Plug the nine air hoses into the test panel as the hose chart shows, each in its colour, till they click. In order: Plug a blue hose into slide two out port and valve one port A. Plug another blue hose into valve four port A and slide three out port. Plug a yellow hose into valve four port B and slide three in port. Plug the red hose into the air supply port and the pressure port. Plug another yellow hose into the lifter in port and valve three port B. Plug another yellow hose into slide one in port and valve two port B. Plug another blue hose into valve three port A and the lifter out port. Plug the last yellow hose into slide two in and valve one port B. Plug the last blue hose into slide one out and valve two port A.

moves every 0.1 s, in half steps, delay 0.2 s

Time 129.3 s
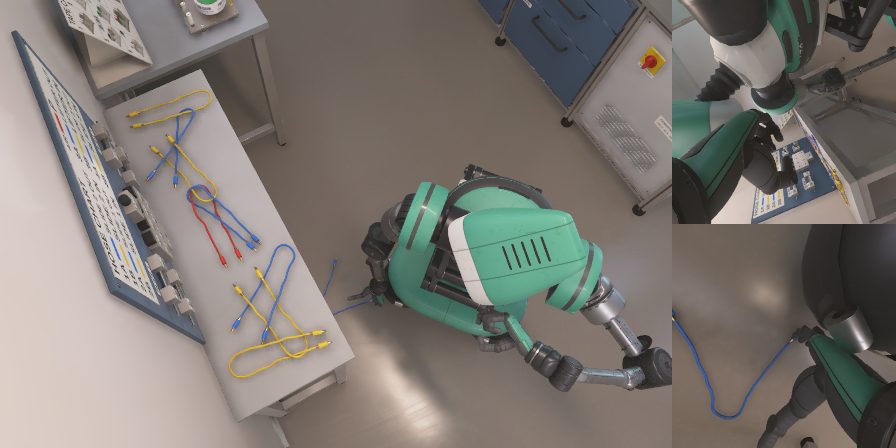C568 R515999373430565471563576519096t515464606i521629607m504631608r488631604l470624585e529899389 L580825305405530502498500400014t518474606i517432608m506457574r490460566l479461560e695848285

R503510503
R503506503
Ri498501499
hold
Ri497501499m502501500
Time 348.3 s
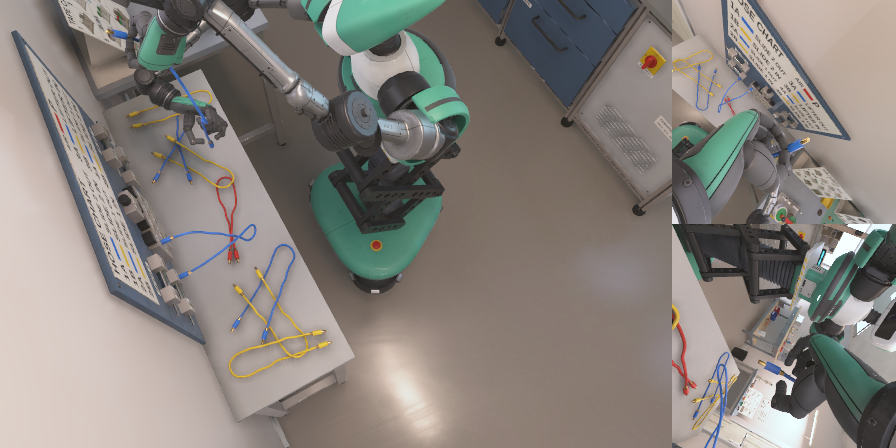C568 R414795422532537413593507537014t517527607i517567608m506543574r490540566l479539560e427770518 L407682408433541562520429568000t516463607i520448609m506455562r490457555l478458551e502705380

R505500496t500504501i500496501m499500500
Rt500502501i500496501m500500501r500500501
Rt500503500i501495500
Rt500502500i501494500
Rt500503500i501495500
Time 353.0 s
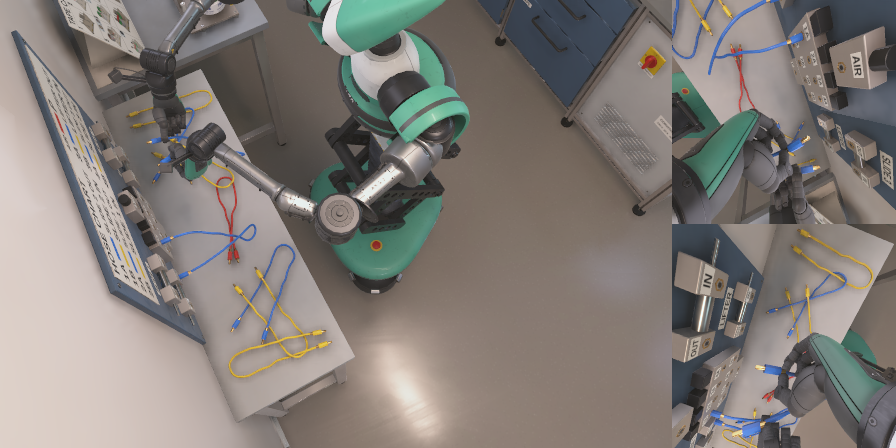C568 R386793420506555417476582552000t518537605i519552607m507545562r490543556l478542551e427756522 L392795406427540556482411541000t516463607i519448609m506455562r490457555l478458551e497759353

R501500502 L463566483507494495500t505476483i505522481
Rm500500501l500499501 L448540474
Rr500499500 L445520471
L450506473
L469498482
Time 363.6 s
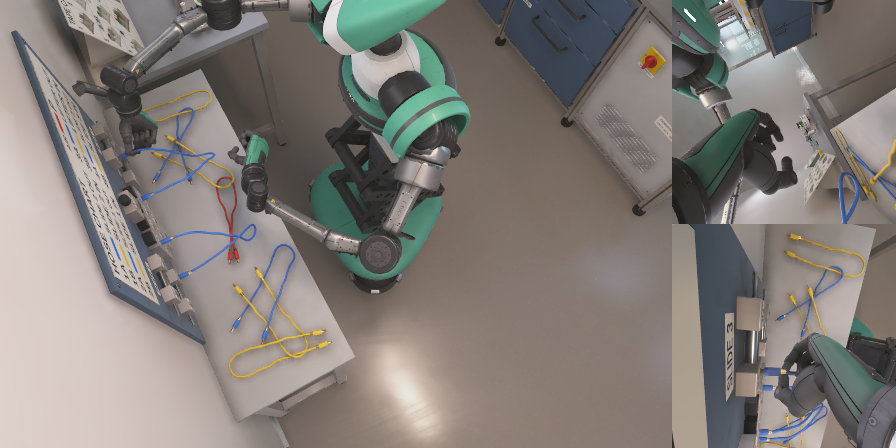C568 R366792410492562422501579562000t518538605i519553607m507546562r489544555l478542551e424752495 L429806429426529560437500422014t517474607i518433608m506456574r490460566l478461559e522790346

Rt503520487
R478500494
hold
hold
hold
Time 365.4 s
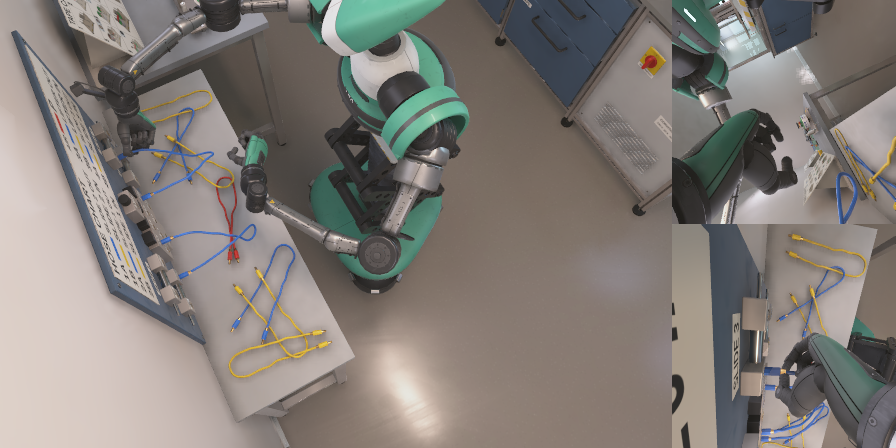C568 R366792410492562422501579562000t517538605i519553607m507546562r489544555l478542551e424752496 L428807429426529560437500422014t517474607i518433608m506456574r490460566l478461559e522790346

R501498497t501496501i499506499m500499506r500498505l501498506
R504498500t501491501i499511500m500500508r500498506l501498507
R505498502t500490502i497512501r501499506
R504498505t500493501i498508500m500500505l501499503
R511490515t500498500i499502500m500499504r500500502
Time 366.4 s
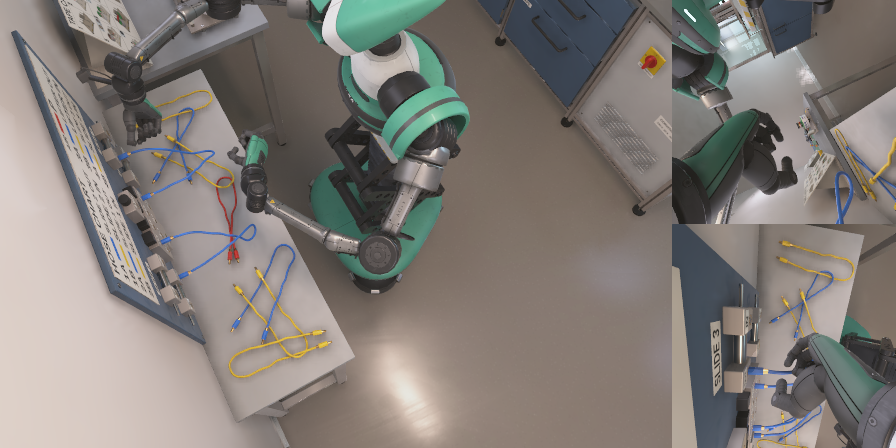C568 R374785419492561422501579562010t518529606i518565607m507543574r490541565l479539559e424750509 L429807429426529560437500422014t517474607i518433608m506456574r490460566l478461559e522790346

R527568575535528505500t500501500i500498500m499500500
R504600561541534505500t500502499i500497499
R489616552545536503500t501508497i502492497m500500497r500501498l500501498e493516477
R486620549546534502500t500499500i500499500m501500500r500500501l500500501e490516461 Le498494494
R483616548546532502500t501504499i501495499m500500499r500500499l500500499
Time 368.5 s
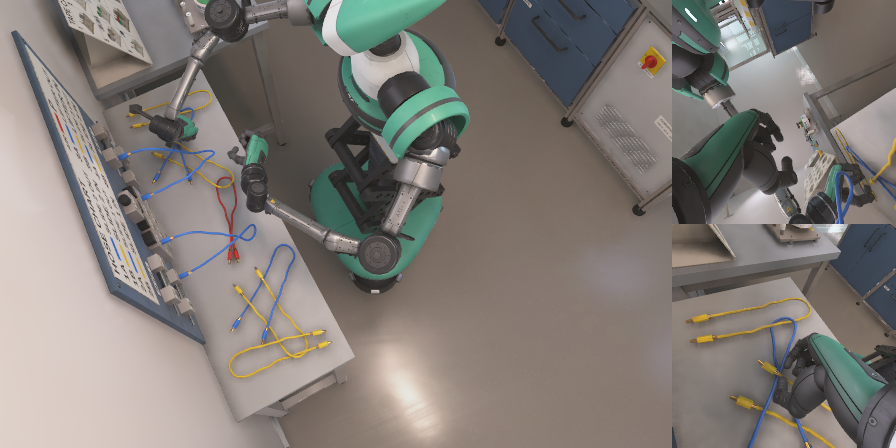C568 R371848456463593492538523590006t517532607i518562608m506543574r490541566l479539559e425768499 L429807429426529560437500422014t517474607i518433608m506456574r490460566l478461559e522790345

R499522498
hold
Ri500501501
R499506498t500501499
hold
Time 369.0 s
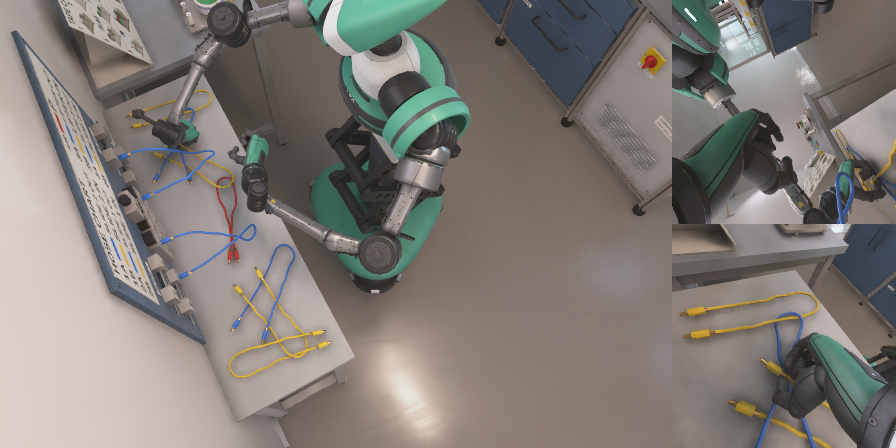C568 R371851456463593492538522590006t518531607i518561607m506543574r490541566l479539559e425770497 L429807429426529560437500422014t517474607i518433608m506456574r490460566l478461559e522790345

Ri499502502
hold
hold
Ri499502502
hold
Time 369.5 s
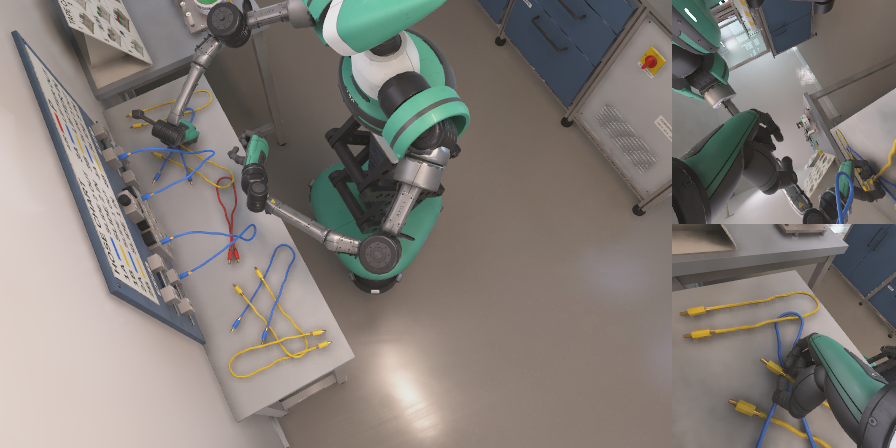C568 R371851456463593492538522590006t518532606i518562607m506543574r490541566l479539559e425770497 L429807429426529560437500422014t517474607i518433608m506456574r490460566l478461559e522790345

Ri499502503
hold
Rt499500500
hold
hold
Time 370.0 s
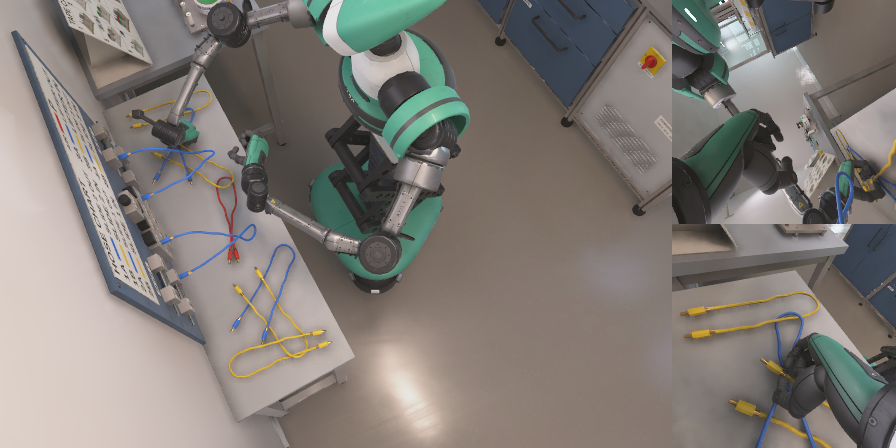C568 R371851456463593492538522590006t517532606i518562608m506543574r490541566l479539559e425770497 L429807429426529560437500422014t517474607i518433608m506456574r490460566l478461559e522790345

Ri499503502
Rt500498500i499505502
R495506504
R490504508t500497500i499506502
R491508510
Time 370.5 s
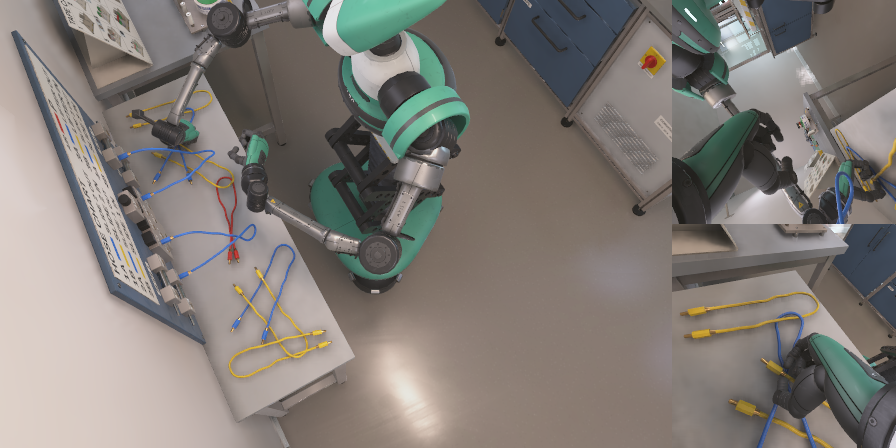C568 R370851456463593492538522590007t517531606i518562607m506543574r490541566l479539559e425770497 L429807429426529560437500422014t517474607i518433608m506456574r490460566l478461559e522790345

R496512506i498506503
R504514500t500500501
R509512496t500502500i499503502
Rt500504499i500499500m500500499
Rt501508497i501494498m500500497r500500497l500500497
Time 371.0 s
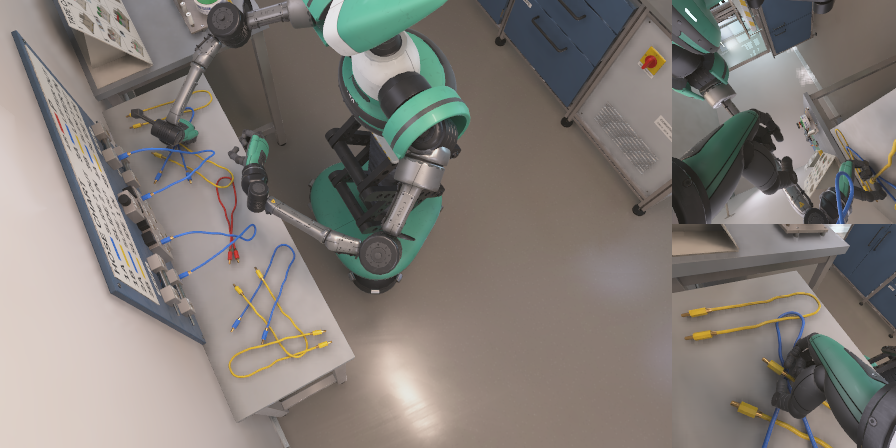C568 R370851456463593492538522590009t517529607i518562607m506543574r490541566l479539559e425771497 L429806429426529560437500422014t517474607i518433608m506456574r490460566l478461559e522790345

Rt501509496i501493498l501500497
Rm500500497r500500497
Rt500503499i500497500m500500497r500500497l501501498
Rt499497502i499501502m500500497l500500498
Rt499495503i499503503m500500497r500500497l500500498
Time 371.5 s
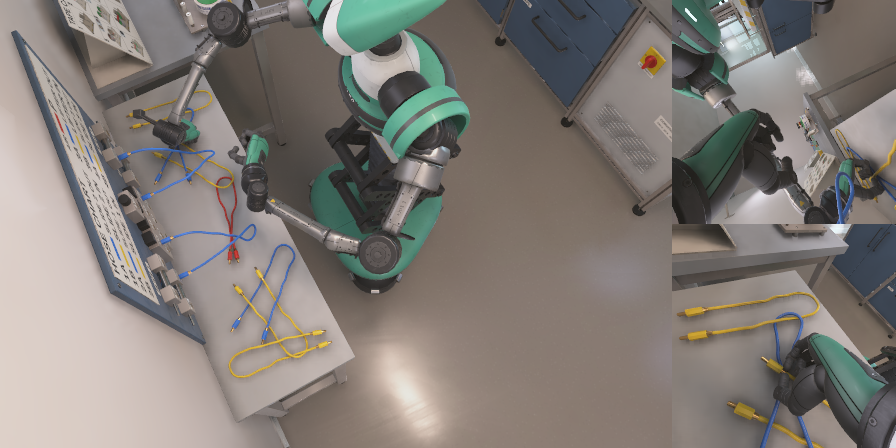C568 R371852457463593493538522590000t518537603i519557605m506543569r490541561l479540556e425771497 L429807429426529560437500422014t517474607i518433608m506456574r490460566l478461559e522790345

Ri499502503m500501500r499501500l499500500
Rm500500502r499500502l500500502
Rm500500504r500500503l500500503
Rt500498501r500500503
Rm500500503
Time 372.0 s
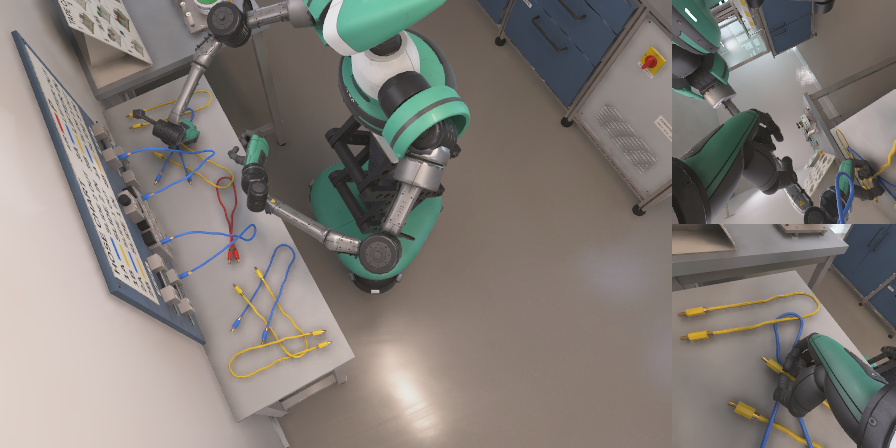C568 R371852457463593493538522590000t518535605i519558606m507543571r490541563l478540557e425771497 L429806429426529560437500422014t517474607i518433608m506456574r490460566l478461559e522790345

Rt500503499i500497500m500500501
Rt500505498i501495499m500500499r500500499l501500499
Rt500506498i501495498m500500498r500500498
Rt500506498i501494498m500500497l500500498
Rt501507498i501493498r500500498
Rt501507497i501493497
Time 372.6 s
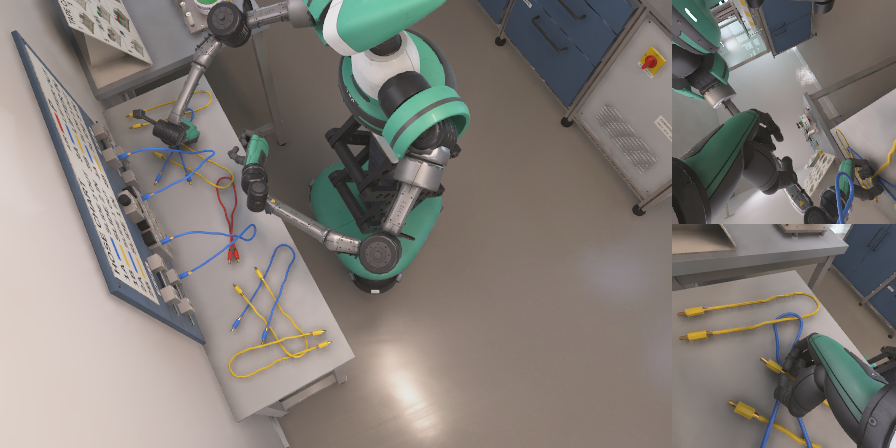C568 R371852456463593493538522590000t518537605i519556606m507543571r490541562l479540557e425771497 L429806429426529560437500422014t517474607i518433608m506456574r490460566l478461559e522790345

Rt500508496i501492496m500501499r500501499
Rt500509496i501491496r500501499l501501499
Rt501509496m500500499
Rt501509495i502490495m500500499r500500499
Rt501510495i502489495l500500499
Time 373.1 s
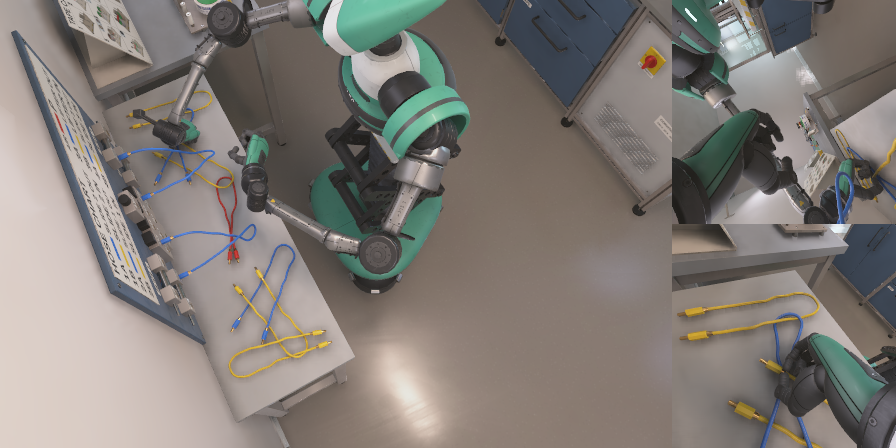C568 R371852457463593493538522590000t518539605i519556606m507544568r490542560l479540555e425771497 L429806429426529560437500422014t517474607i518433608m506456574r490460566l478461559e522790345

R500508496t501511494i502488494m500500499r500500499
Ri502488494
Rt501513493i502487493m500500499
Rr500501499
Rt502514492i502486492l500500499
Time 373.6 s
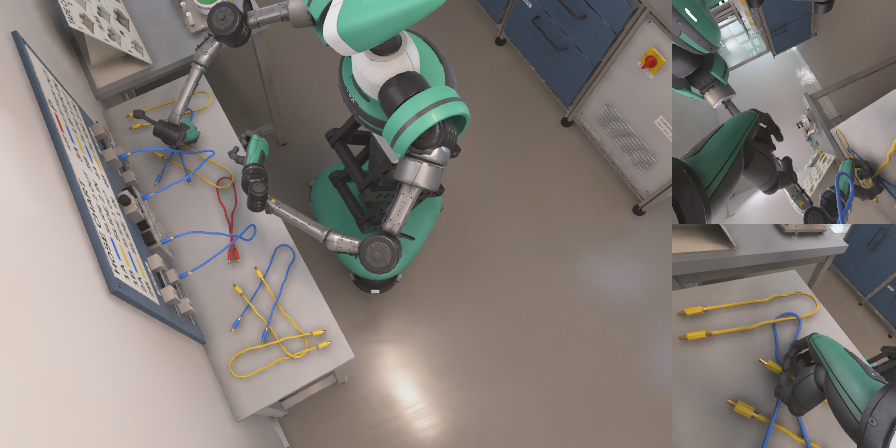C568 R371852456463593492538522590000t518539605i520555607m507544567r490541559l478540554e425771497 L429806429426529560437500422014t517474607i518433608m506456574r490460566l478461559e522790345

Rm500500499
Rt502515491i503486492
R501508497t502516490i503485491r500500499
hold
Rt502517490i503484490m500501499l500501499
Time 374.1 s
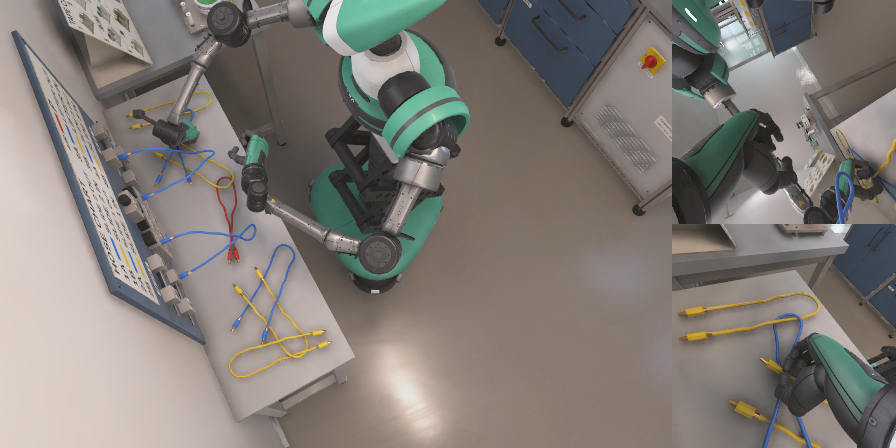C568 R371852456463593492538522590000t518539605i519555607m507544566r490542559l478540553e425771497 L429806429426529560437500422014t517474607i518433608m506456574r490460566l478461559e522790345

hold
Rt502518489i503483489r499500499
Rt503519488i504482488m500500499
hold
Rt503520487i504481487r500501499l501500499
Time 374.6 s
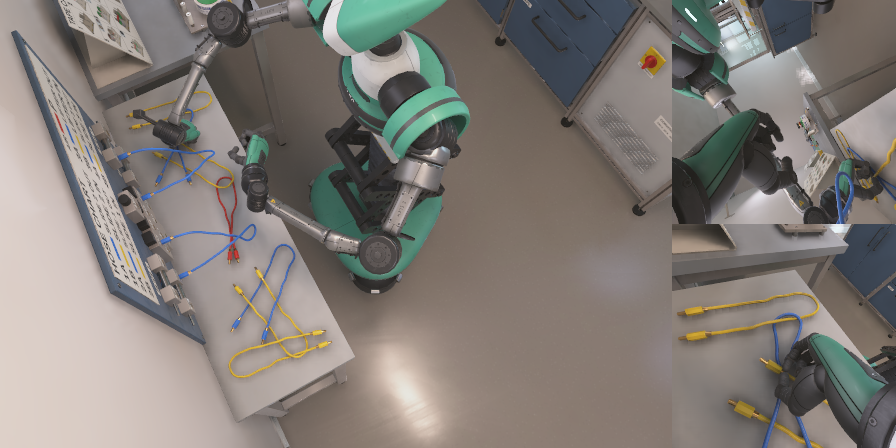C568 R371852456463593492538522590000t518539605i519555607m507545564r490542557l478541552e425771497 L429806429426529560437500422014t517474607i518433608m506456574r490460566l478461559e522790345

hold
hold
R502466499498498501500 L492476497
R504426498499494503500 L485450491
R504398498497488508500t503521486i505480486m500500499r500500499 L478420488
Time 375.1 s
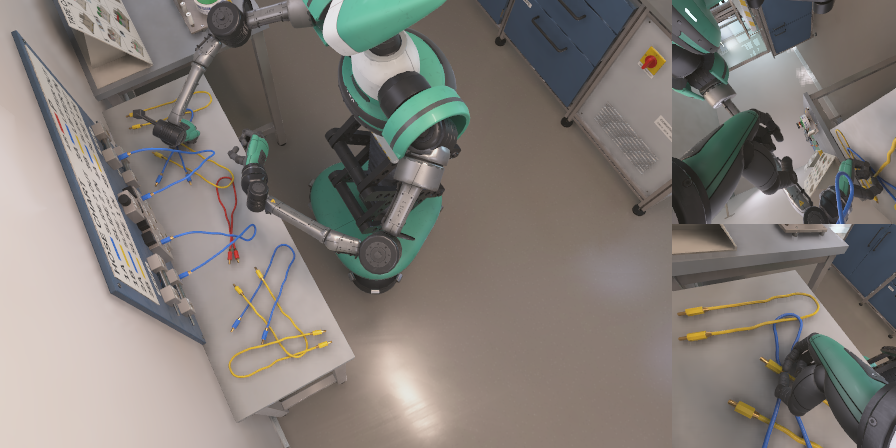C568 R371852456463593492537522590000t518539605i519555607m507545564r490543556l478541551e425770498 L429806429426529560437500422014t517474607i518433608m506456574r490460566l478461559e521789345

R510398498498482510500 L478408488
R512398497496478510500 L478402488
R513402495494478511500 L478412488497502499500
R513402495492476512500 L480430489
R513404495492476512500 L486450493500500500500
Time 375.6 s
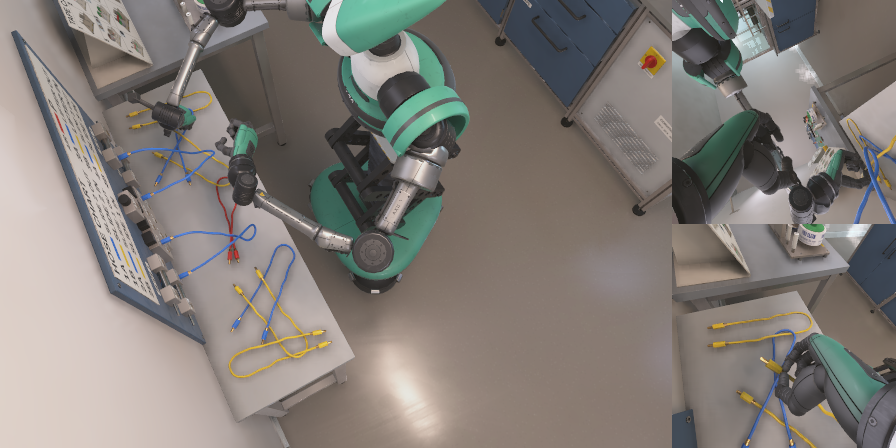C568 R373825455458589483521528594000t518539606i519554608m507545563r490543556l478541551e424758511 L423784426426530560437500423014t517474607i518433608m506456574r490460566l478461559e515780344

R513404495494476511500e510456539 L494474496
R513402495493478509500
R513402495491476510500t503520487i504481487l500501500
R513404495491476510500t503522485i505480485
R512404493490476508500t503518488i504483488m500501499r500501499
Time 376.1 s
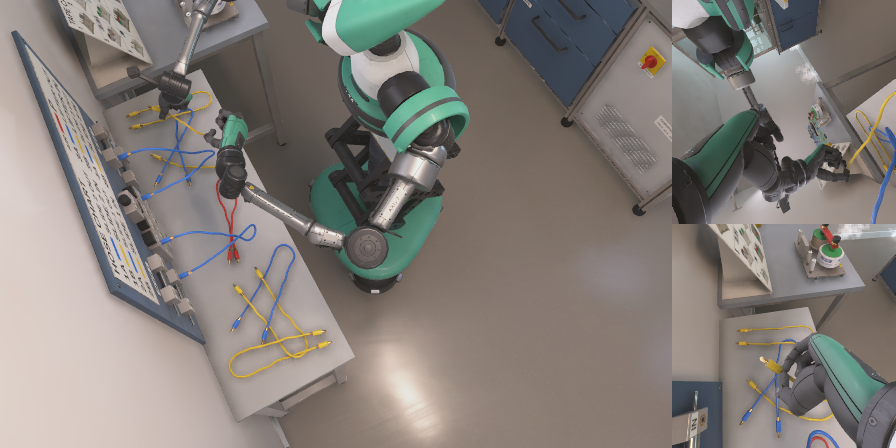C568 R376800453455583467498536593000t518539606i519554608m507545563r490543556l478542551e427748522 L421777425426530561437500423014t517474607i518433608m506456574r490460566l478461559e513777344

R512404493490478508500t502514491i503486491l500500499
R513404495490478506500t501511494i502489494
R513404495490476506500
R513402495488476507500l500500501
R513404495488478507500
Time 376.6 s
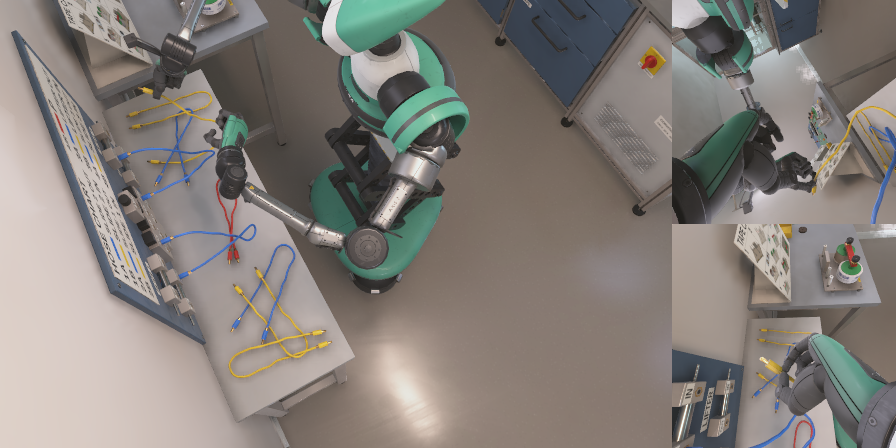C568 R379776451458576452477543587000t518539607i520555609m507546562r490544555l478542550e431742530 L421777425426529560437500423014t517474607i518433608m506456574r490460566l478461559e513777344

R512402493487478505500
R512402493489478505500e514472514
R512402493489476505500t501513492i500488492r500500501
R514404492486476503500t502515491i501486491m500499501
R515400489486476502500t502517489i501484489
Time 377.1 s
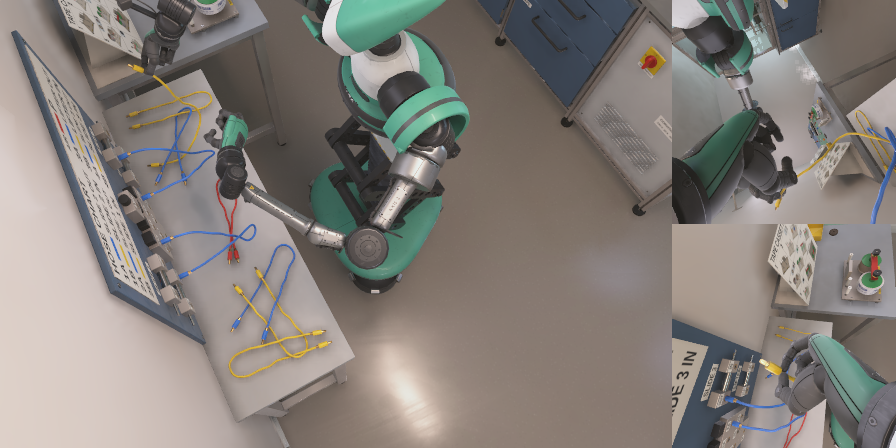C568 R383752448465569436459550576000t518539607i521555609m507546562r490544555l477542551e434736534 L421777425426530560437500423014t517474607i518433608m506456574r490460566l478461559e513777344

R515398485486476502500t503519487i503482487 L501498502
R518396480486474502500t504521485i505480485l501500500
R519394477484472502500t504523483i505478483
R520390475483472501500
R519388473482472499500
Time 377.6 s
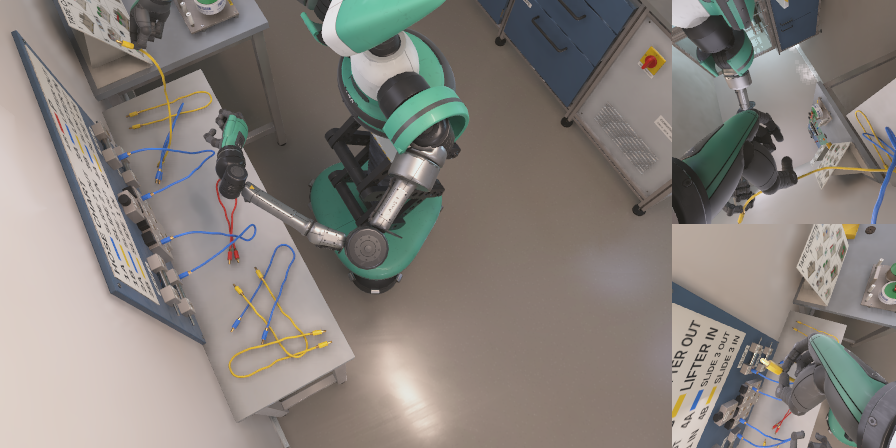C568 R387726443480559422443558559000t517539607i519554609m507545563r490544556l478542551e435731531 L421777425426529560437500422014t517474607i518433608m506456574r490460566l478461559e513777344

R520390470481470497500e502458462
R520390470483470496500
R520390470482472494500
R520394470484474493500
R517408473487476495500
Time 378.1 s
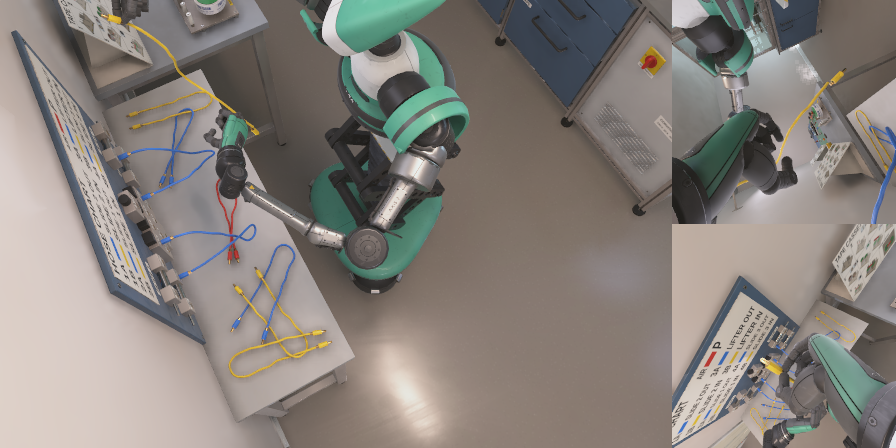C568 R393697436503547412433566534000t517539607i519554609m507545563r490544556l478542551e435720520 L421777425426530560437500423014t517474607i518433608m506456574r490460566l478461559e513777344

R513430479490482496500
R506460489
R503484497497498499500
Rt504521485i505480485r500500499
Rt503517489i504483489m500501499l500500499
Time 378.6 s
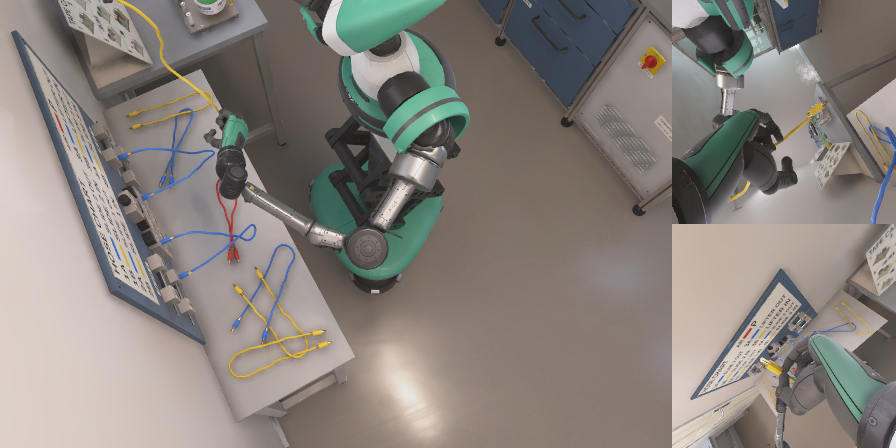C568 R396682431516541410432571520000t517539607i519554609m507545563r490544556l478542551e438712510 L421777425426529560437500423014t517474607i518433608m506456574r490460566l478461559e513777344

R498500501498500501500t503513492i503487492m500501498r500500498
Rt502511493i502489493m500501499r500500499
hold
Rm500500501r499500501
hold
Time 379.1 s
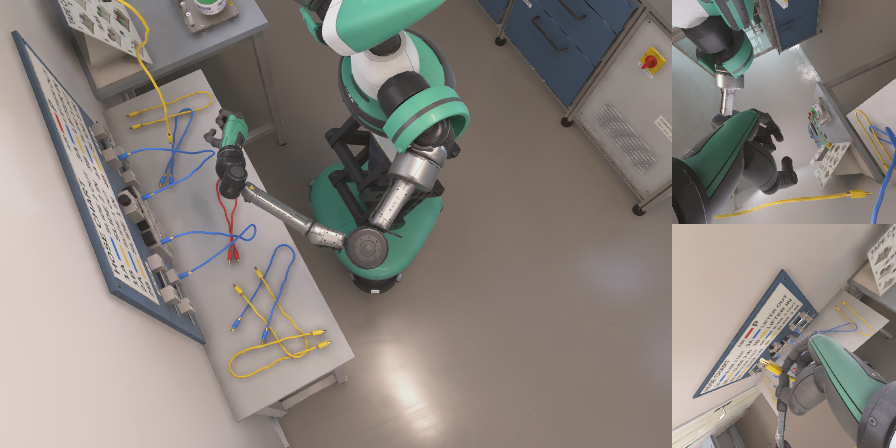C568 R396682431516540410432571520000t518539607i520554609m507546562r490543555l478542550e438713510 L421777425426529560437500423014t517474607i518433608m506456574r490460566l478461559e513777344

hold
hold
hold
hold
hold
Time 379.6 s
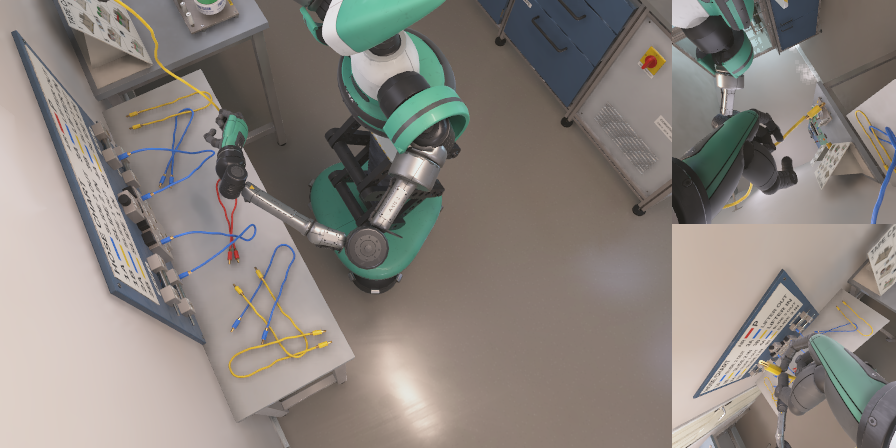C568 R396682431516540410432571520000t518539607i522554609m507546562r489543556l478542550e438713510 L421777425426529560437500423014t517474607i518433608m506456574r490460566l478461559e513777344

hold
hold
hold
hold
hold
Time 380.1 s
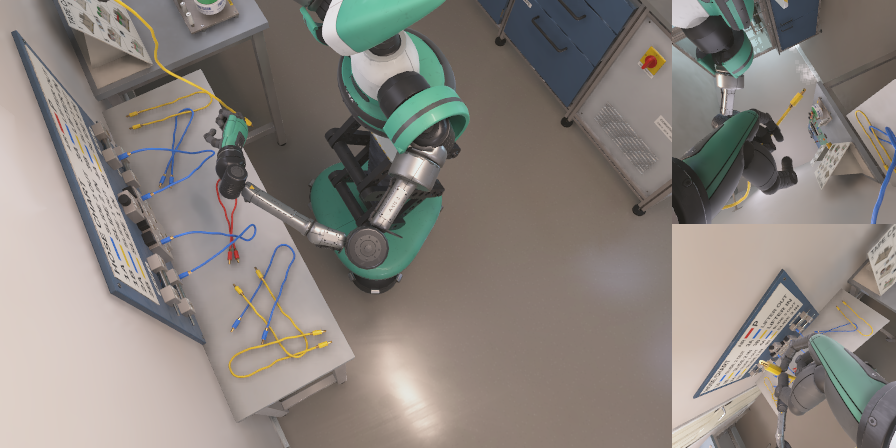C568 R396682431516540410432571520000t518539607i522554609m507546562r489543556l478542550e438713510 L421777425426529560437500423014t517474607i518433608m506456574r490460566l478461559e513777344

hold
hold
hold
hold
hold
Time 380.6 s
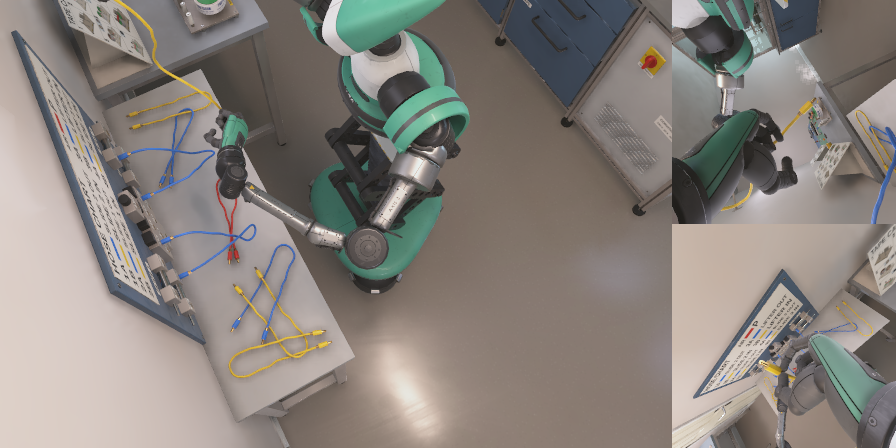C568 R396682431516540410432571520000t518539607i522554609m507546562r489543556l478542550e438713510 L421777425426529560437500423014t517474607i518433608m506456574r490460566l478461559e513777344

hold
hold
hold
hold
hold
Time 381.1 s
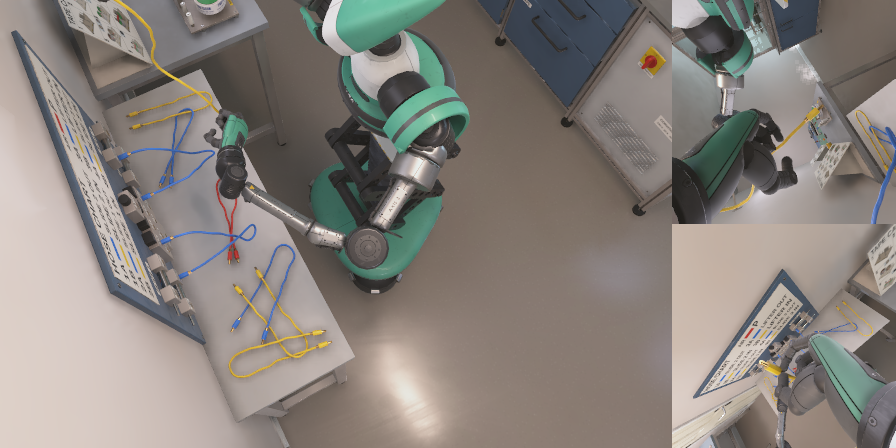C568 R396682431516540410432571520000t518539607i522554609m507546562r489543556l478542550e438713510 L421777425426529560437500423014t517474607i518433608m506456574r490460566l478461559e513777344

hold
hold
hold
hold
hold
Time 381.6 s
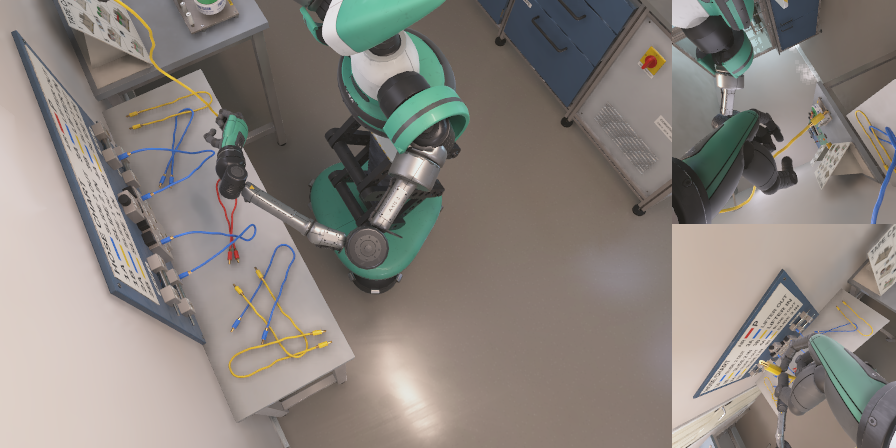C568 R396682431516540410432571520000t518539607i522554609m507546562r489543556l478542550e438713510 L421777425426529560437500423014t517474607i518433608m506456574r490460566l478461559e513777344

hold
hold
hold
hold
hold
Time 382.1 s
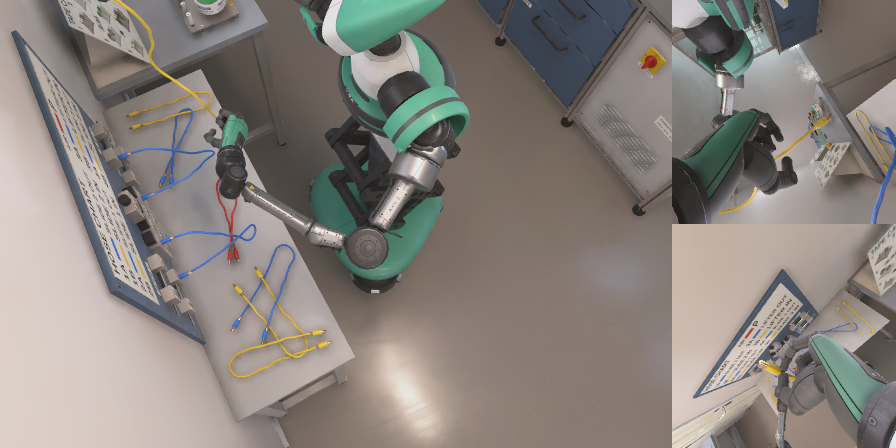C568 R396682431516540410432571520000t518539607i522554609m507546562r489543556l478542550e438713510 L421777425426529560437500423014t517474607i518433608m506456574r490460566l478461559e513777344

hold
hold
hold
hold
hold
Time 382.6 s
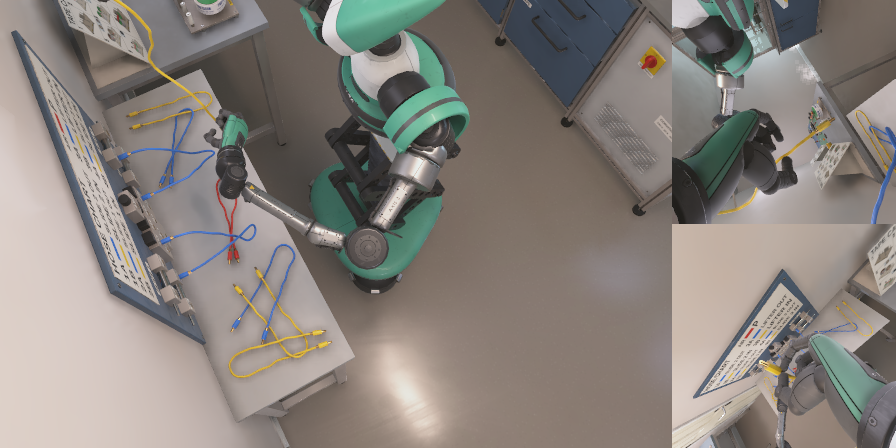C568 R396682431516540410432571520000t518539607i522554609m507546562r489543556l478542550e438713510 L421777425426529560437500423014t517474607i518433608m506456574r490460566l478461559e513777344

hold
hold
hold
hold
hold
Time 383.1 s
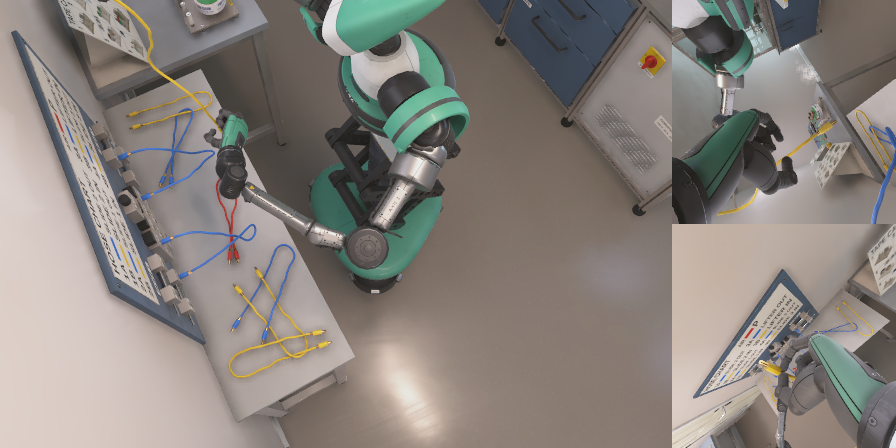C568 R396682431516540410432571520000t518539607i522554609m507546562r489543556l478542550e438713510 L421777425426529560437500423014t517474607i518433608m506456574r490460566l478461559e513777344

hold
hold
hold
hold
hold
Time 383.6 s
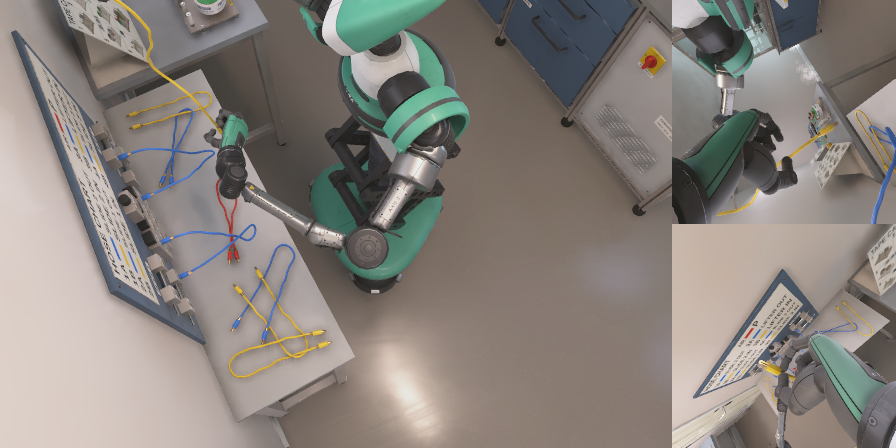C568 R396682431516540410432571520000t518539607i522554609m507546562r489543556l478542550e438713510 L421777425426529560437500423014t517474607i518433608m506456574r490460566l478461559e513777344

hold
hold
hold
hold
hold
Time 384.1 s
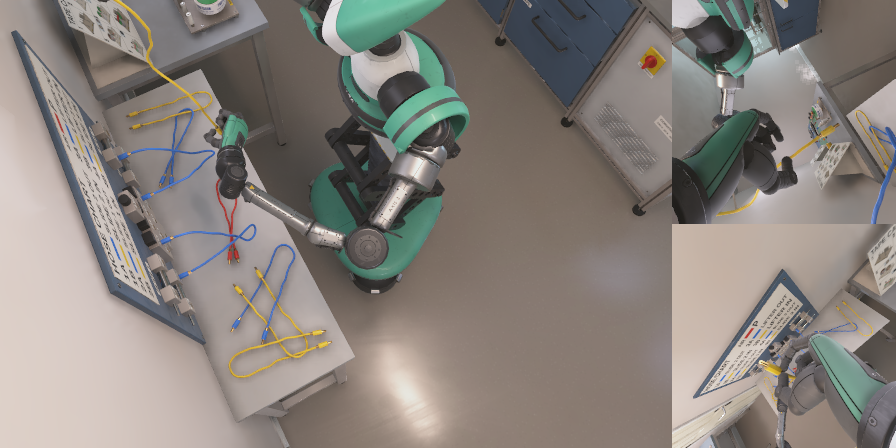C568 R396682431516540410432571520000t518539607i522554609m507546562r489543556l478542550e438713510 L421777425426529560437500423014t517474607i518433608m506456574r490460566l478461559e513777344

hold
hold
hold
hold
hold
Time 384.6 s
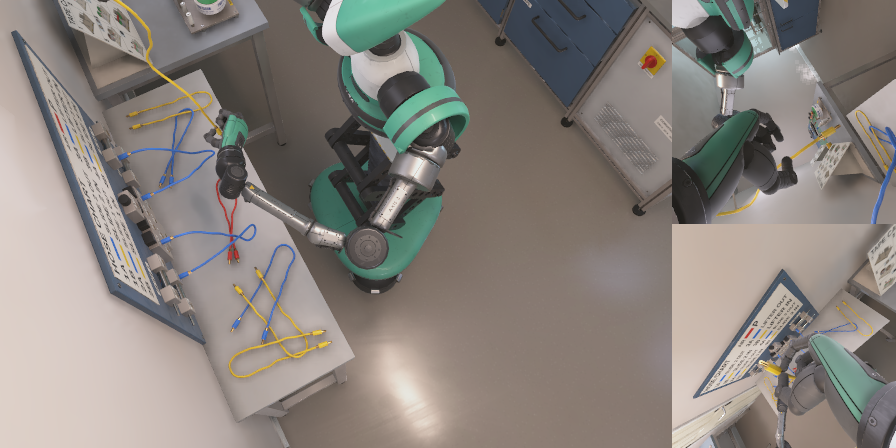C568 R396682431516540410432571520000t518539607i522554609m507546562r489543556l478542550e438713510 L421777425426529560437500423014t517474607i518433608m506456574r490460566l478461559e513777344

L496522502500512494500
L495544504499522487500
L492560506499532483500
L489562509499532483500
L484552519499526487500
L480536530499518492500
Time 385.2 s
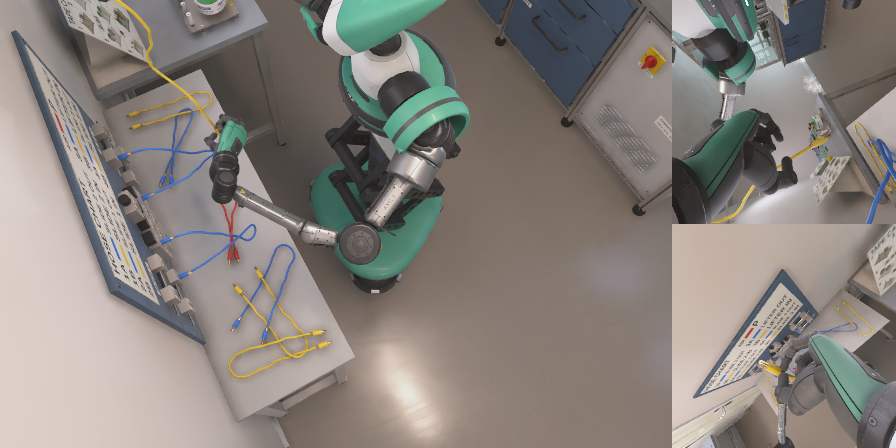C568 R396682431516540410432571520000t518539607i522554609m507546562r489543556l478542550e438713510 L420788426442536573424507436014t517474607i518433608m506456574r490460566l478461559e505779351

R503498501 L477518533
L478508531499502498500
L487504521
hold
hold
